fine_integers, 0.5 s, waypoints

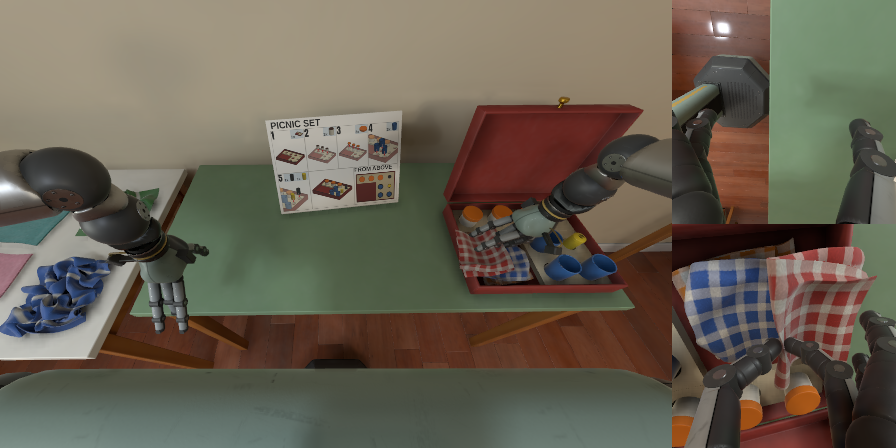R 471 -463 92, 1 19 -98, 1 98 19, 0, tips 0 -11 145, 23 77 145, 0 7 147, -23 78 145. L 338 322 153, -1 1 -100, 100 0 -1, 126, tips 0 76 144, 23 -103 129, 0 -74 146, -23 -103 129. Base. Head 0 54. Camera 127 -1 669, 58 0 -81, 0 -100 0
47058,-46317,9173,215,31143,2941,43,0,-1126,14493,2303,7735,14510,0,688,14721,-2303,7806,14469,33753,32223,15283,-22213,-22112,0,12610,0,7578,14435,2303,-10290,12895,0,-7423,14649,-2303,-10274,12910,0,0,0,-10,9483

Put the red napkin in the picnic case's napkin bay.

46924,-50294,6863,208,31145,3249,0,0,-276,14190,2303,7823,14504,0,-634,14136,-2303,7770,14485,33739,32208,15294,-22222,-22120,13,12610,0,7563,14443,2303,-10283,12904,0,-7414,14656,-2303,-10219,12923,4,-5,-4,-5,9482
